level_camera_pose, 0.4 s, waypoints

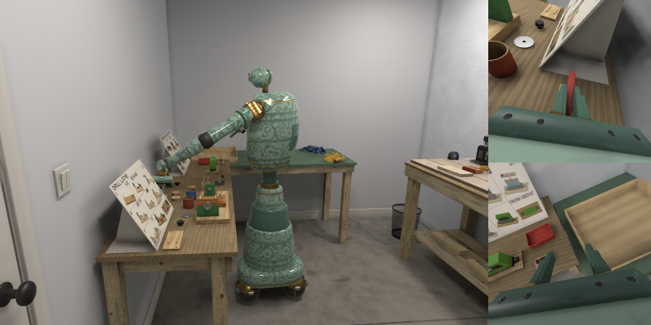R -100 417 2562, -76 64 12, 16 0 99, 58. L -445 572 1559, 5 56 -82, -100 -1 -6, 12. Base. Camera 619, 0 24 97, 100 1 0
R475604890424564512516500599058 L389643640505556418400499494012 B500500500

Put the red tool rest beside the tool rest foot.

R475604891424564512517500599058 L394631642505557418400500494000 B500500499
